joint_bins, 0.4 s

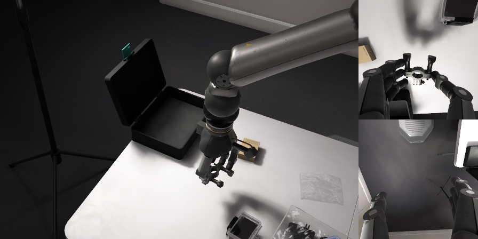R joints 128 1 -120 80 -68 43 76, 560 8 457, 0 0 -100, 0 100 0, 126, tips 0 -75 145, 23 74 147, 0 74 147, -23 74 147. L joints 6 79 -31 70 -63 -1 -28, 342 666 80, 1 -2 -100, 19 98 -2, 53, tips 0 35 145, 23 -34 147, 0 -36 147, -23 -28 146. Torso joints 824. Camera 121 1362 943, 30 -65 -69, -90 -44 3

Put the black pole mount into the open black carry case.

128 128 128 128 128 128 128 255 128 128 128 128 128 128 128 128 128 128 128 128 164 113 122 135 102 103 89 77 128 128 128 128 128 128 128 128 128 128 128 128 128
